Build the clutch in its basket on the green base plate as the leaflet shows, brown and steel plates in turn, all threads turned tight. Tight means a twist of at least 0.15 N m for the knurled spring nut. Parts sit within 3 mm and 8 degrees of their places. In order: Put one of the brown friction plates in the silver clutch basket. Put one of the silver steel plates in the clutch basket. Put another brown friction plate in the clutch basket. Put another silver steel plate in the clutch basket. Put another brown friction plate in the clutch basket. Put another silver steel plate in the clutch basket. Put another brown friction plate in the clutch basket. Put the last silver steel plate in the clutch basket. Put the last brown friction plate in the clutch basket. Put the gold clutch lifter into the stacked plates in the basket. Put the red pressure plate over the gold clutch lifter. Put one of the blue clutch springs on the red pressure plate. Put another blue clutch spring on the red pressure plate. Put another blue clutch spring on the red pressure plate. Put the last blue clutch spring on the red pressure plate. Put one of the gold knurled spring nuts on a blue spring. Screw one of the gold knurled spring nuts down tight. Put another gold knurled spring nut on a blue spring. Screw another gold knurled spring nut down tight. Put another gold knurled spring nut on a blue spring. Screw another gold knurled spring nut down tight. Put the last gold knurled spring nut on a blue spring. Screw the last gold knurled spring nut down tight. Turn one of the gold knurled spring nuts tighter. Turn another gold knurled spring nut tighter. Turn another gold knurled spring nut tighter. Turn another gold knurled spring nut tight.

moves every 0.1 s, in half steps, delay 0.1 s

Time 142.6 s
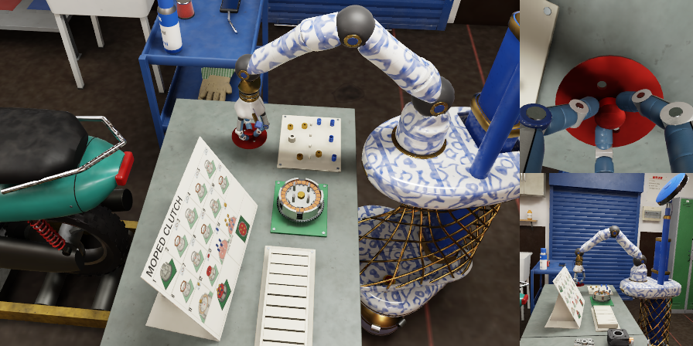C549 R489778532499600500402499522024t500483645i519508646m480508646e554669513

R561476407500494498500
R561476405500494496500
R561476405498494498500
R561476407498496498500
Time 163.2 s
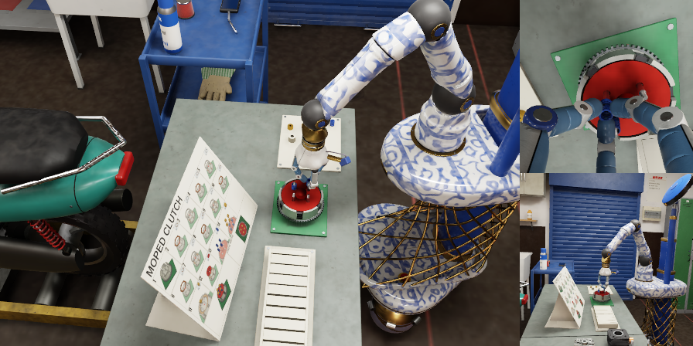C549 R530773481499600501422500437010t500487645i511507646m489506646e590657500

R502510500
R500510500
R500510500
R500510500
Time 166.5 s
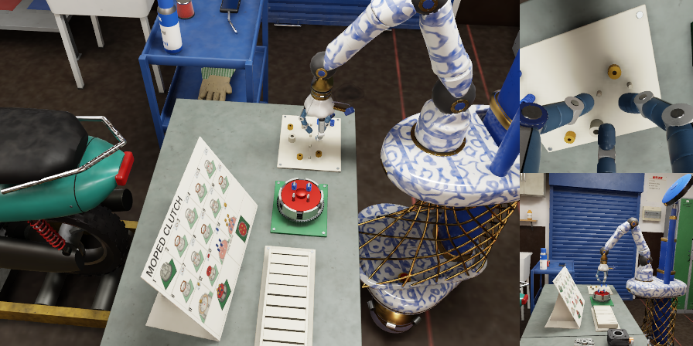C549 R539776535500600500419500441028t500478647i519511647m481511646e592653521

R517524602500504500500
R517528596500504500500
R513530574502504500500
R509528550502504500500
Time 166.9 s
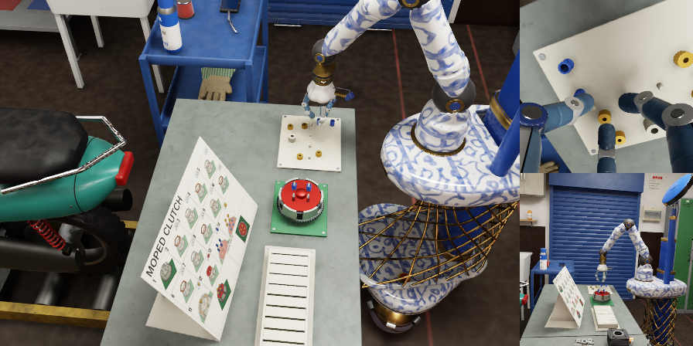C549 R543782557500600499418500443028t500478647i519511647m481511646e587656531

R504516524
hold
R500500500
hold
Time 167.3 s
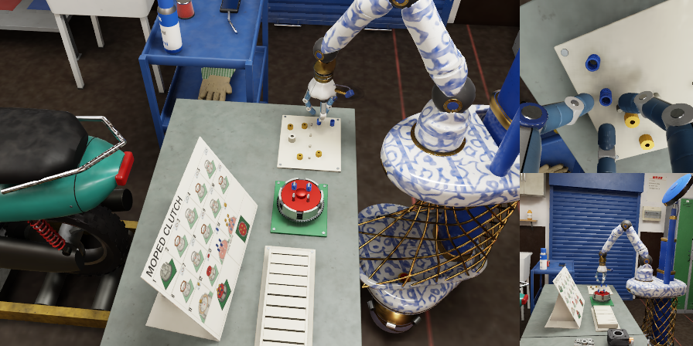C549 R544786564500600500417500444028t500478647i519511647m481511646e585658535

hold
hold
R500516500t500502500i498499500m501499500
R498530502t500505498i494497497m505497498
R500532502t500501500i499499500m500499500
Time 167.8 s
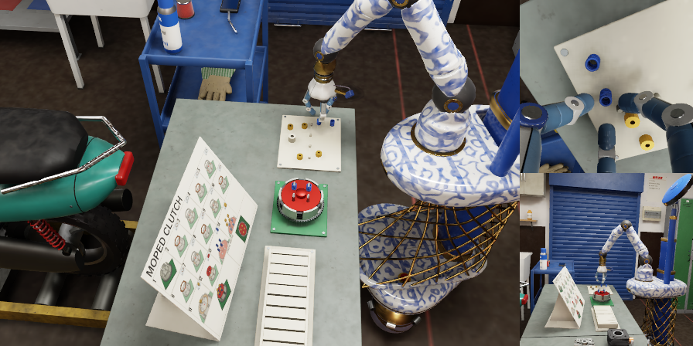C549 R544787564500600500417500444028t500478647i519511647m481511646e584659536

R500524502m500500501
R502514500
hold
hold
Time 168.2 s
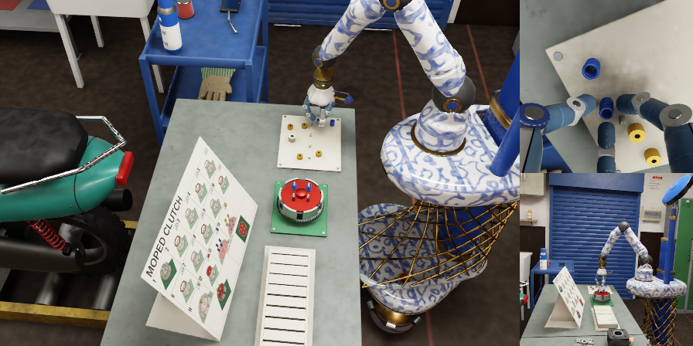C549 R544792564500600500417500444025t500479647i517510646m482510647e580662538

hold
Rt500505500i496498500m505497500
hold
Rt500505500i495498500m505497500
Rt500502499i497498499m503498498
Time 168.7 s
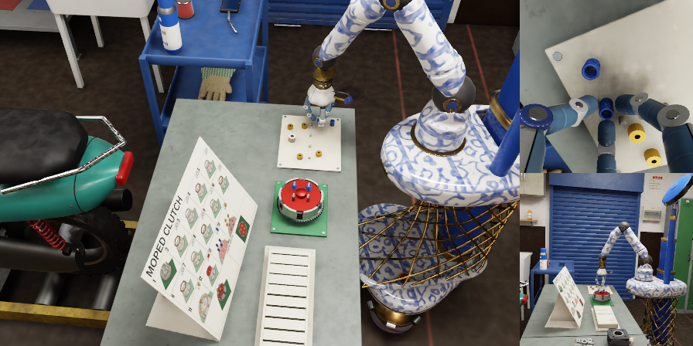C549 R544792564500600500417500444021t500482647i516509647m484509647e580662538

Rt500505498i493496497m507496497
Rt500501499i499499499m502499499
Rt500504499i495497498m505497498
Rt500507497i492495495m509495495
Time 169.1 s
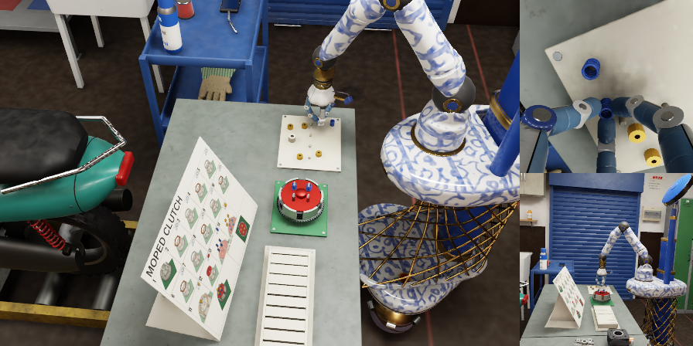C549 R544792564500600500417500444011t500486646i512507646m489507646e580662538

R500486496t500508497i490494495m510494495
R498462490e522480476
R494450468500498500500e529474462
R489456432500492500500e529474454
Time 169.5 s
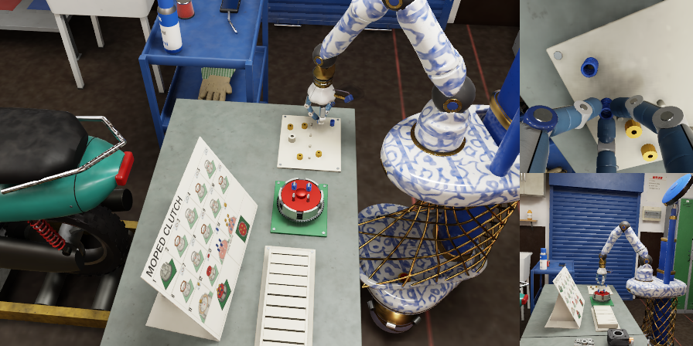C549 R544789563500600500417500444010t500487646i511506646m490506646e582660536

R485468408500486500500
R485472400500482500500
R485474400500482500500
R485474398498480500500
